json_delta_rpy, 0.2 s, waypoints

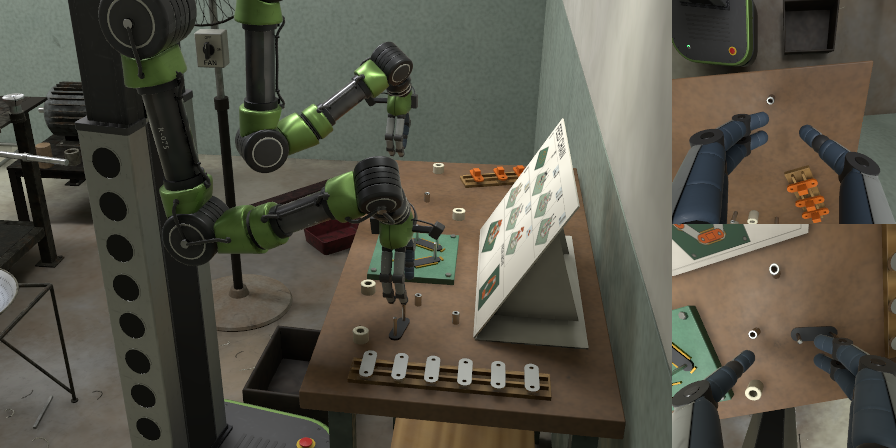R 471 -113 68, 10 3 -99, 2 -100 -3, 64, tips 0 -41 145, 12 41 146, -12 40 147. L 292 471 96, 0 0 -100, 1 100 0, 33, tips 0 26 145, 12 -25 147, -12 -25 147. Base. Camera 825 -1350 820, -32 84 -44, 94 35 -3

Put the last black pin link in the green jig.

{"right": {"position": {"x": 2.2, "y": -38.9, "z": -2.6}, "rotation": {"roll": -1.7, "pitch": 5.5, "yaw": -12.6}, "thumb": {"thumb_x": 0.0, "thumb_y": -0.3, "thumb_z": 0.0}, "index": {"index_x": 0.0, "index_y": -0.1, "index_z": 0.1}, "middle": {"middle_x": 0.0, "middle_y": -0.2, "middle_z": 0.2}}, "left": {"position": {"x": -0.4, "y": 0.5, "z": -0.1}, "rotation": {"roll": -0.3, "pitch": -0.1, "yaw": -0.2}, "thumb": {"thumb_x": 0.0, "thumb_y": -0.1, "thumb_z": 0.1}, "index": {"index_x": 0.0, "index_y": 0.9, "index_z": -0.4}, "middle": {"middle_x": 0.0, "middle_y": 0.1, "middle_z": 0.1}}, "base": {"forward": -0.4, "left": -0.1, "turn_left": 0.0}}
